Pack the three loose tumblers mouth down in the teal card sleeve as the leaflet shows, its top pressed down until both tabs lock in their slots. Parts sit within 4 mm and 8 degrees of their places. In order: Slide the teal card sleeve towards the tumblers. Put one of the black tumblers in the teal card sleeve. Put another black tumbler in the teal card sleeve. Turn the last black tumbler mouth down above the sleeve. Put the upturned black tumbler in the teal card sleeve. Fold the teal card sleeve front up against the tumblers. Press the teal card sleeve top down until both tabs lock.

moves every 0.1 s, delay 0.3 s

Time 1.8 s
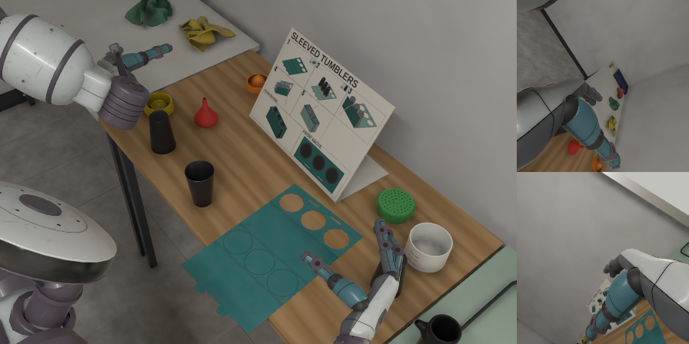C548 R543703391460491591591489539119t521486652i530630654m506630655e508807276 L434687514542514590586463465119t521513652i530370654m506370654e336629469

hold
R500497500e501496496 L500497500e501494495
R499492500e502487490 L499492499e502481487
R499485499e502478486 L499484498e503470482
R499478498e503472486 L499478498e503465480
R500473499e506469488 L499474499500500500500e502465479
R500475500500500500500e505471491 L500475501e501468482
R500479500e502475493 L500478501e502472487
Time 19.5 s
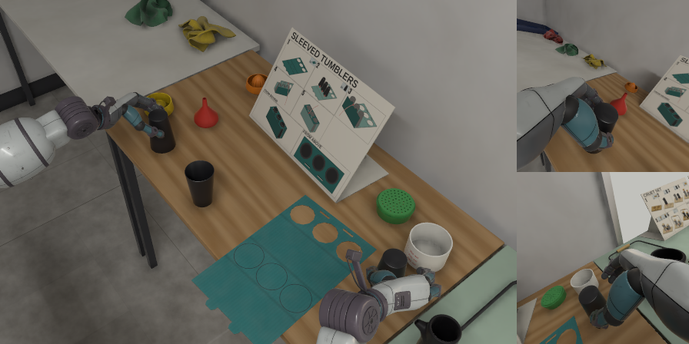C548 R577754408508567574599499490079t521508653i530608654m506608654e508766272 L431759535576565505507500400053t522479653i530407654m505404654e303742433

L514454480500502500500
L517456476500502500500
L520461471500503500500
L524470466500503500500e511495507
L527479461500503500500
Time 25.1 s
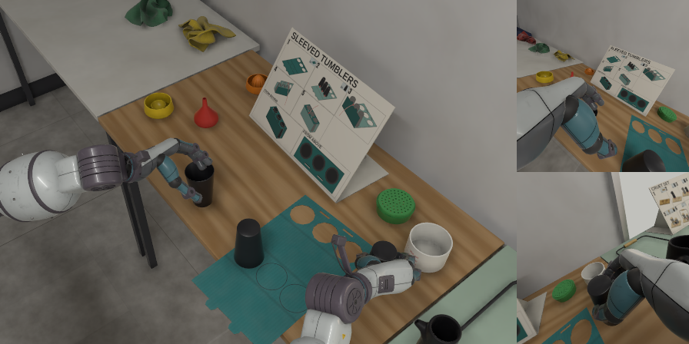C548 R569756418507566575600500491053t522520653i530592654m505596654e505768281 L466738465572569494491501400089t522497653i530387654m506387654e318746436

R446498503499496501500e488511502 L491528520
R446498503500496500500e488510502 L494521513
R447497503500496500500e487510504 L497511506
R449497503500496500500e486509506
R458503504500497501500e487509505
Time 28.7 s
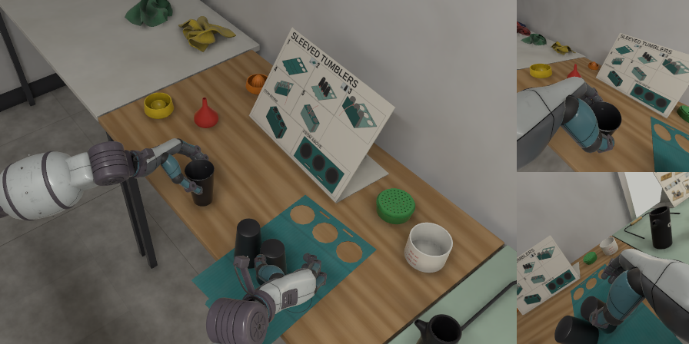C548 R518747411486552585598516506079t521508654i530608654m506608655e488783271 L465757483572569492489499401062t521484653i530401655m506401655e314749433

R509490503513499513500 L514490491487500487500e508512494
R507489505514499512500 L514490491487500487500e508513493
R504489507514500512500 L515490490486500487500e510515492
R502490510514500513500 L515490489486499487500e511516491
R499491513513500513500 L515491489486499487500
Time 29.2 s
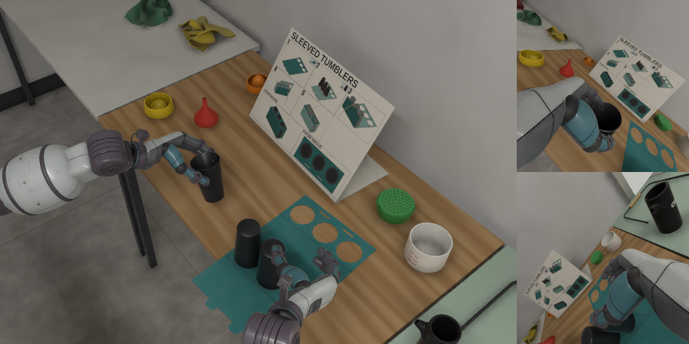C548 R525740410475525594592538514079t521508654i530608654m506608655e484786269 L471747479583553480487483402062t521485653i530402655m506402655e317751433

R497491515513500512500 L515490490487500487500
R495491517514499512500 L515490490487500487500
R494490518514499513500e487504513 L515491489486500487500
R494491518513500512500e496501507 L516491488486500487500
R495491516513500511500e500500505 L516490488487500487500
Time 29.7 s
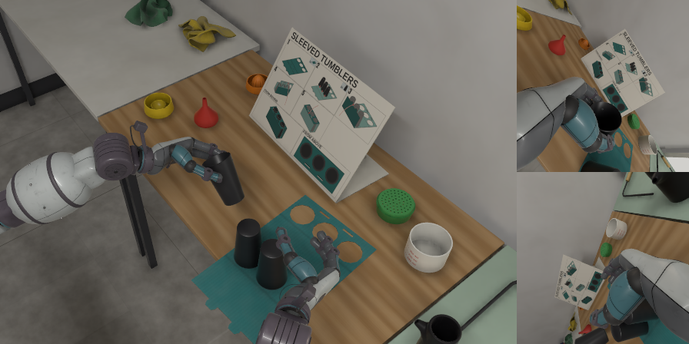C548 R525733417472494596580554526079t521508654i530608654m506608655e475791276 L480740473592524471481463409062t521485653i530402655m506402655e324760428

R495492515512500511500e500500504 L516491488487500488500
R495493512509500509500e500499504 L516490489486499487500
R496496509506499506500e500499503 L516490488486499487500
R498499504503499503500e500500501 L516491487486500487500
R500499501501500501500 L517490487487500487500
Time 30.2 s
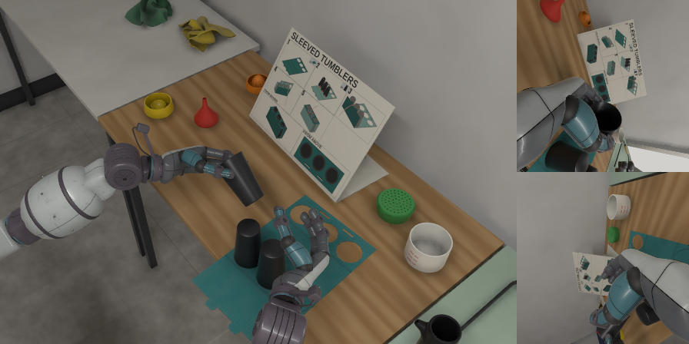C548 R522726426476465591566562542079t521508654i530608654m506608655e472791281 L488733467594494468470447421062t521485653i530402655m506402655e333770421

L517490487487500487500
L517489487486500487500
L517490487486499487500
L517490487486499487500
L516491488487500488500
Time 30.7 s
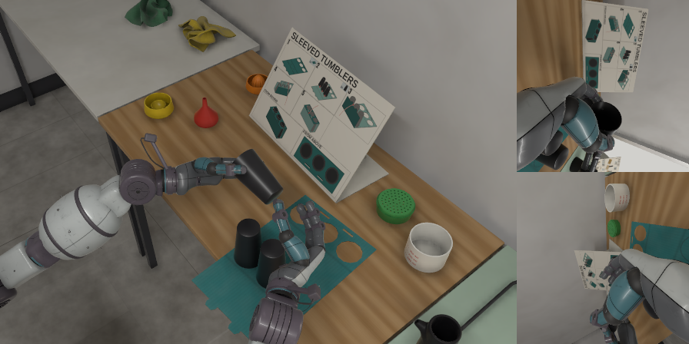C548 R521725428478459588563563545079t521508654i530608654m506608655e472791282 L497726460589463474455438436062t521485653i530402655m506402655e345780410

L515491489488500489500
L511493491491500492500e519508481
L508495493494500494500e513505487
L504497497496499496500e507503492
Le503502497
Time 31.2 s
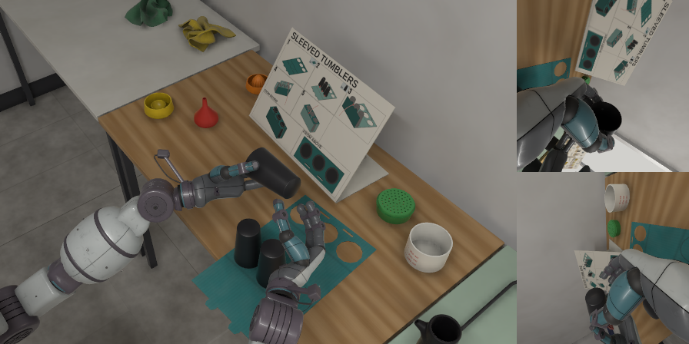C548 R521725428478459588563563545079t521508654i530608654m506608655e472791282 L506720455578439486440436452062t521485653i530402655m506402655e360788396

L500500499500500500500
hold
hold
hold
R497495510501501500500t500501500i500498500m500498500e506495505
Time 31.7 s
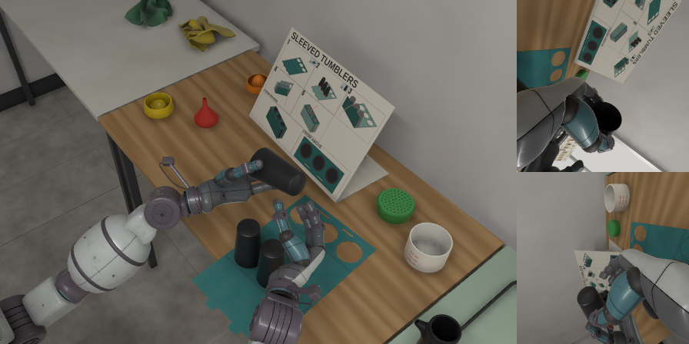C548 R521725428477459588563564545079t521508654i530608654m506608655e472791282 L507718453574433490437437455062t521485653i530402655m506402655e364790393

R495490520m500499500e512491511
R494487526500501500500t500507500i500495500m500497500e518487515 L500500501
R494489526500501501500t500502500i500497500e520486514
R495489522t500504500i500495500m500495500e512489516
R497492517t500503500i500495500m500495500e503493516
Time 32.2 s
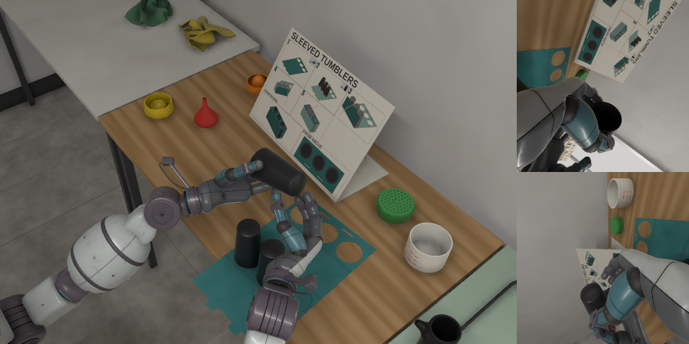C548 R520722434478458588563563545077t521509653i530606654m506607655e475789284 L507718453574433490437437455062t521485653i530402655m506402655e364790393

R498494510i500495500m500495500
R499498503t500503500i500495500m500495500
Rt500503500i500495500m500495500
Rt500504500i500495500m500495500
Rt500504500i500495500m500495500
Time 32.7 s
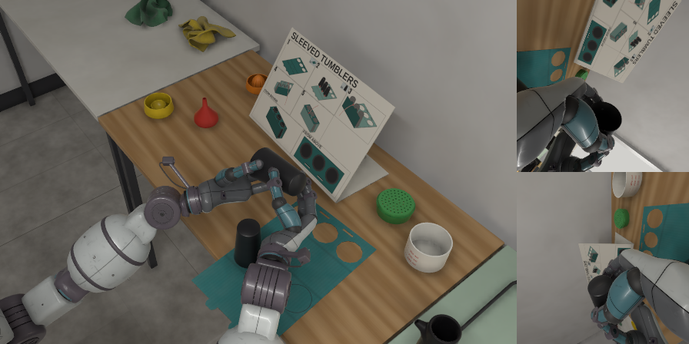C548 R518718443479458588563563545064t522515654i530599654m506600655e480784292 L507718453574433490437437455062t521485653i530402655m506402655e364790393

Rt500499500i500495500m500499500
Ri500499500
Rt500507499i500497499m500497499 L500500500t500486499i499509499m500505499
Rt501515498i500494499m500495499 Lt500495500i500503500m500502500
Rt501519497i499489498m500493498 L499501500t500501500i500499500m500499500
hold
Rt501518498i500488498m500491498 Li500499500m500499500
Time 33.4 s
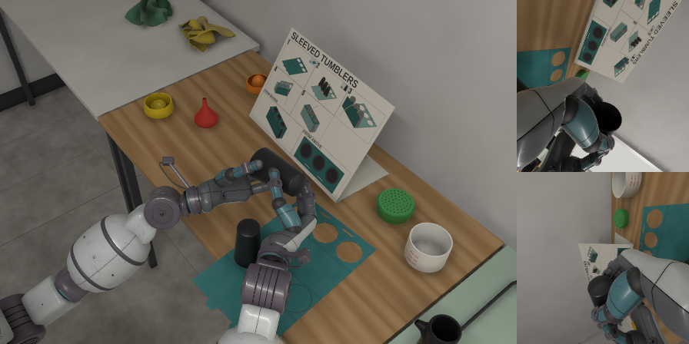C548 R518718443479458588563563545057t522516653i530592654m506596655e480784292 L507718453574433490437437455062t521485653i530402655m506402655e363790393

Lt501500500i500499500m500499500
Lt500503500i500497500m500497500
Lt500507500i500492500m500492500
Lt500508500i500492500m500492500
Lt500504500
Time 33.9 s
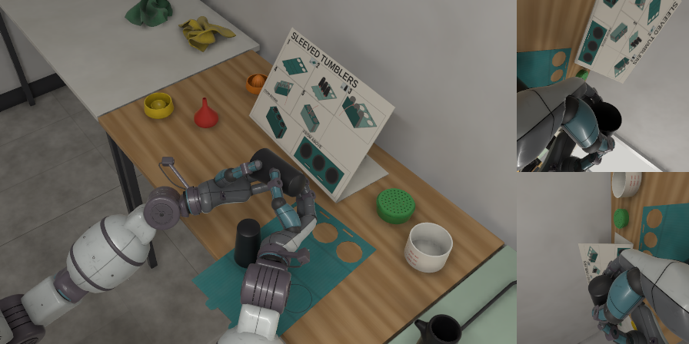C548 R518718443479458588563563545054t521519653i530591654m505595654e480784292 L507719453574433490437437455066t521487653i530400655m506400655e363790393

Lt501500500
Lt500499500
hold
R501499499 L498502499
R507497492499500499500 L490509500
R513497482498500498500 L481516502
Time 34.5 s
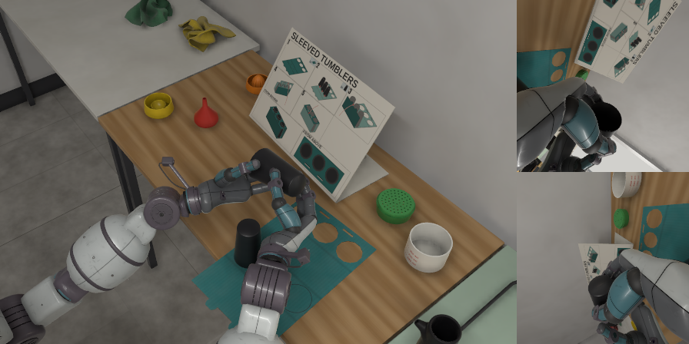C548 R518718443479458588563563545054t522518653i530591654m505595654e480784292 L507719453574433490437437455081t521493653i530391655m506392655e363790393

R511499475495500495500 L473516504503499499500
R506501472491500491500e524492470 L470510503507498498500t500498500i500501500m500502500
R503502471488500489500e527488467 L477493501512497498500t500495500i500505500m500505500
R502503470487500489500e527486467 L487475499515496497500t500492500i500508500m500508500
R502504469487500488500 L492466498517495496500t500490500i500510500m500510500
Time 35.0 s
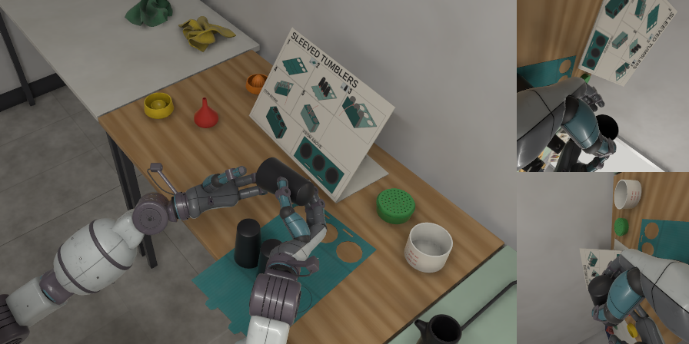C548 R522718435477464591566562541054t522518653i530591654m505595654e484783286 L498725454574433489437438452081t521493653i530391655m506391655e353791393

R502505469486500488500 L492466497517494496500t500489500i500510500m500511500
R502504471486500488500 L489467496517494495500t500490500i500511500m500511500
R501504472486499488500 L486473495516495495500t500491500i500511500m500511500
R501506475486499488500e523479472 L482480493516495496500t500491500i500511500m500511500
R501507477486500488500e521479475 L478485491517495496500t500491500i500511500m500511500
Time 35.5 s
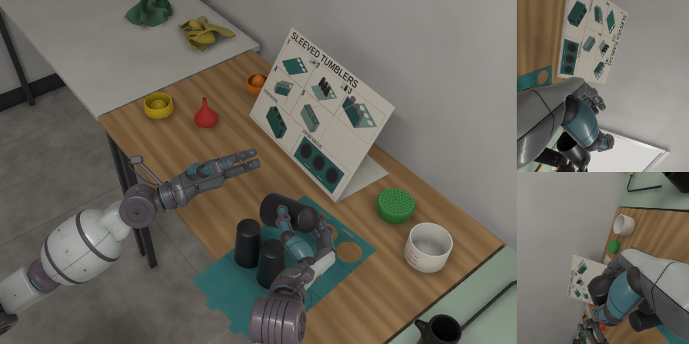C548 R523721418474493596580554526054t522518653i530591654m505595654e498777268 L491710452572435476440459431055t521481653i530404655m506405655e346787399

R502509480486500488500 L474491489517495496500t500490500i500506500m500506500
R501510483486500488500 L470496487517495496500t500495500m500501500
R501512487487500488500 L468499486517495496500t500496499i500505499m500503499
R502515491487499488500 L468499486517495495500t500500499i500503500m500502500
R503518496486500488500e512486498 L470501486517495495500t500497500m500502500
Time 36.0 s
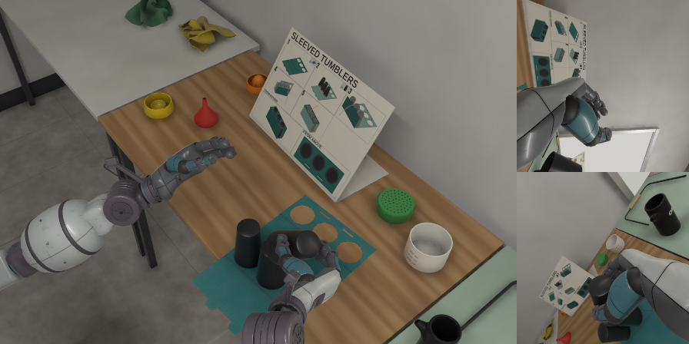C548 R525727405476523594591540514054t522518653i530591654m505595654e509766255 L479702447571440463446487417027t522467654i530419655m506420655e332780409

R503520501486500488500e510488505 L472504488517495496500t500495499i500502499m500501499e465477509
R502524506486500488500e507492510 L476510490517495496500t500501501i500499500m500500499
R502526510486500488500e506495515 L481516492517496496500t500499500i500499500
R502526511487501488500e504496517 L488523495517496496500t500496499i500502499m500502500
R503525511488501489500 L492529498517495496500t500499500i499500500m500500501
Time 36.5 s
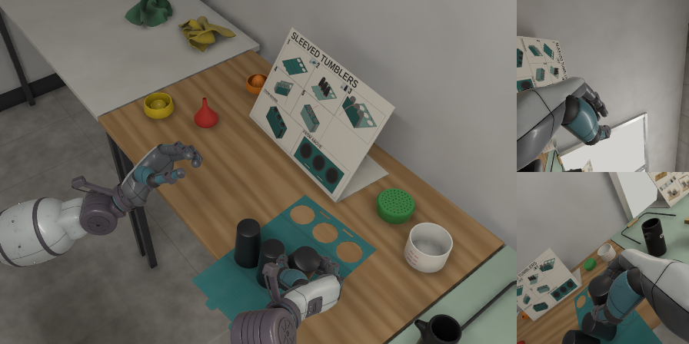C548 R526737402484551585598520507054t522518653i530590654m505595654e514759252 L463703439572449453456519412018t522462653i530423654m506422654e309767416

R501525510490500492500 L495533499517495496500t500497500i500502500m500499500
R498523508493500495500 L497535499517496496500t499502501i500498501m500499500
R498517505497500497500 L497535499517496496500
R498510503499500499500 L497535499517495496500t500502500
R499504501 L497535499517495496500
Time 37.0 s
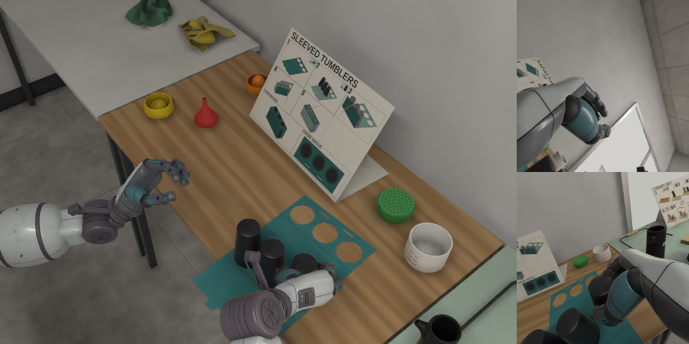C548 R527752407496569572600502504054t522518653i530590654m505595654e516758260 L457718436574460446467549419017t522461653i530423654m506422654e302761418

R500501500 L497535499517495496500
L497535499517495497500
L498535499517495497500
L498535499517495496500
L497534499517495496500
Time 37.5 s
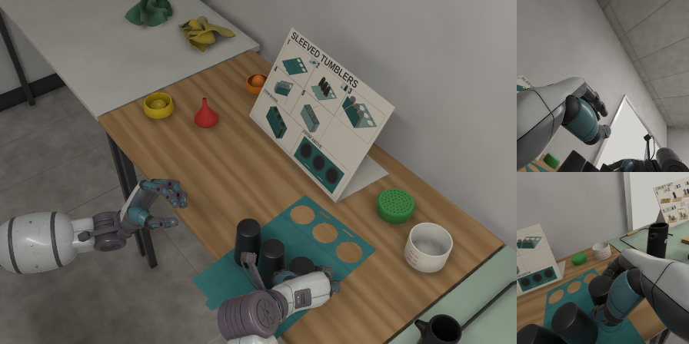C548 R527756408497571571600500504054t522518653i530590654m505595654e514760262 L456737435578473443479574436020t521462653i530422655m506422654e305764417

L497534499517496497500
L497534499517496497500
L497534499517495497500
L497535498517495497500
L497535498517495497500
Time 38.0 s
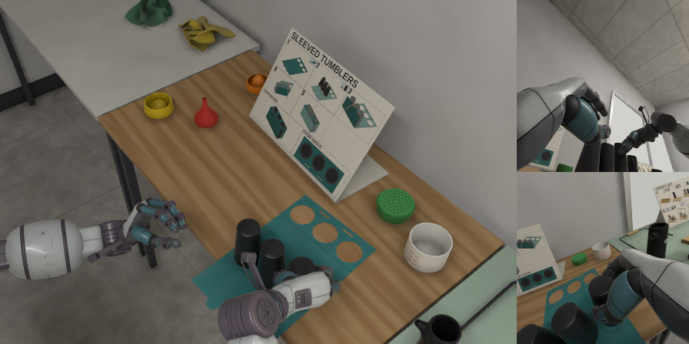C548 R527756408497571571600500504054t522518653i530590654m505595654e514760262 L454757434582486445489592462020t521463653i530422655m506422654e309768415

Rt500519497i499490498 L498534497516495497500
L504530494514496497500
L511524492512497498500
L517513490507498499500
L517503490
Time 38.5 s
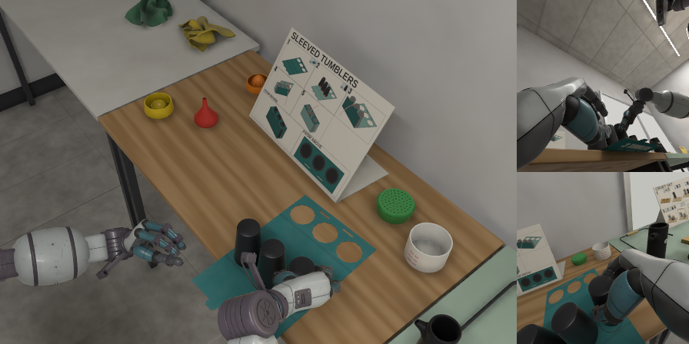C548 R527756408497571571600500504054t521518653i530591654m505595654e514760262 L453776433587497451498600491020t521463653i530422655m506422654e314772412

L511499494
hold
hold
hold
hold
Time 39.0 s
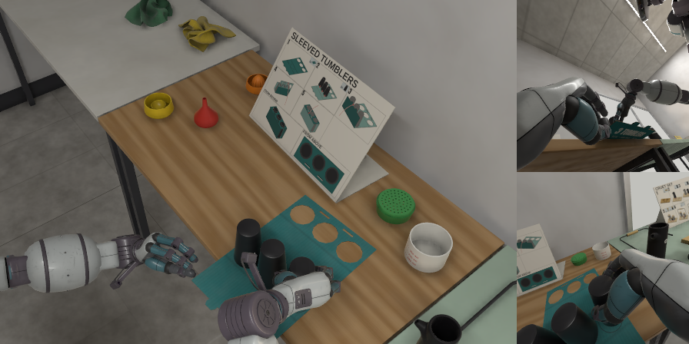C548 R527756408497571571600500504054t521519653i530591654m505595654e514760262 L460781429588500453500600500020t521463653i530422655m506422654e320776411

hold
R498506502e500500500
R497512503e498503501
R496514504e496505501
R497513504t500514498i500492499m501494499
R498509502t500505500i500497500m500498500 L500500500
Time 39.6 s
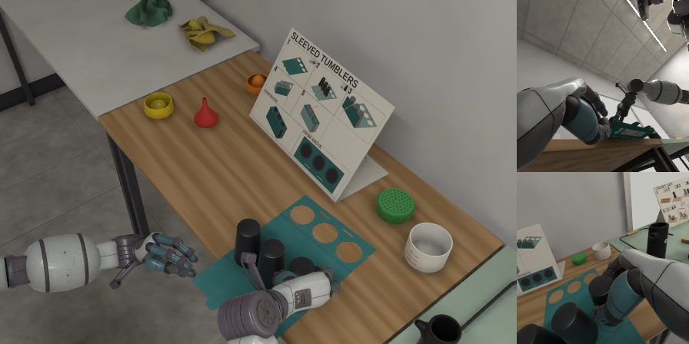C548 R526757408497571571600500504054t521519653i530591654m505595654e514760262 L460781429588500453500600500020t521463653i530422655m506422654e320775411

R499506500t500499500i500501500m500501500
hold
R500501500i500501500m500501500
Rt500499500i500501500m500501500
Rt500497500i500503500m500503500
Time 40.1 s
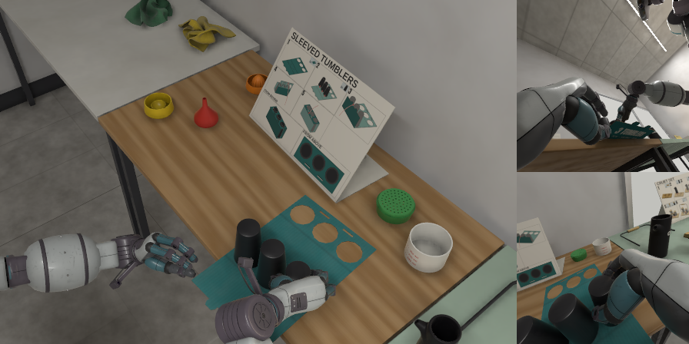C548 R525763409497571571600500504056t521517653i530591654m505596655e512762262 L460781429588500453500600500020t521463653i530422655m506422654e320775411

Rt500494500i500509500m500507500
R500499498t500493500i500511500m500508500
R500491491t500497500
R501481484
R501469484498498498500t500501500e514483492
R502461491495496497500m501500500e519475502
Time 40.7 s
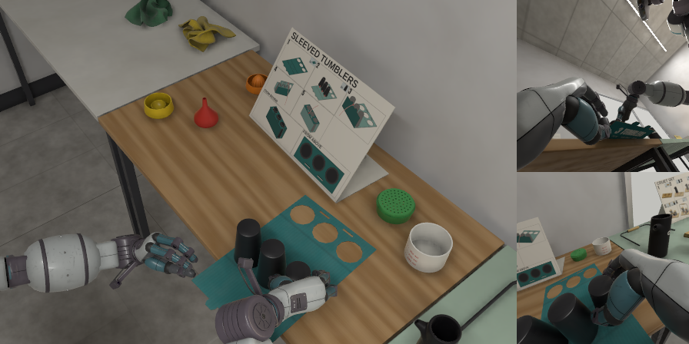C548 R525763409497571571600500504070t521511653i530601654m505603655e512762262 L460781429588500453500600499020t521463653i530422655m506422654e320776411

R503460511491492497500e521471524
R504465532488489496500e520469543
R508477542487488494500e516470549
R512488542487489494500e512473545
R515501540487489494500e508477540
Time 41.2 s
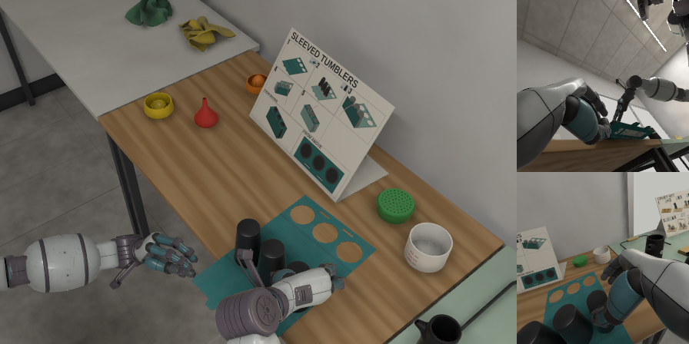C548 R526747405496575566599497510073t521511653i530604654m506605655e520752263 L460781429588500453500600500020t521463653i530422655m506422654e320775411

R518510539488488494500e504479536
R520517540488488494500e501482535
R521522540488488494500e498484536
R522527540488489494500e495485537
R523529539488489494500e493485539
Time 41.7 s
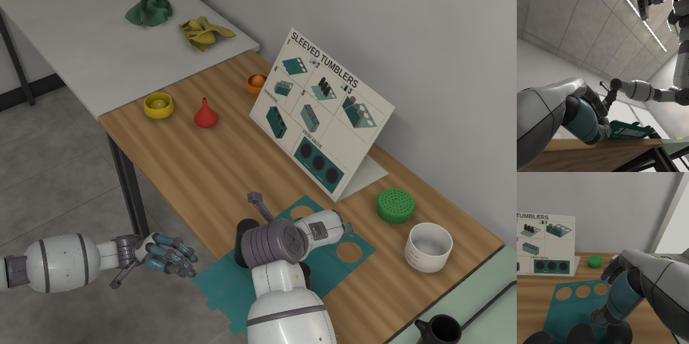C548 R532743427493590543594492533073t521511653i530604654m506605655e525738287 L460781429588500453500600499020t521463653i530422655m506422654e320776411

R523531539488489494500e490486541
R522531538489489494500e487485543
R521528537490490494500
R519526533491491494500
R515522526493493495500
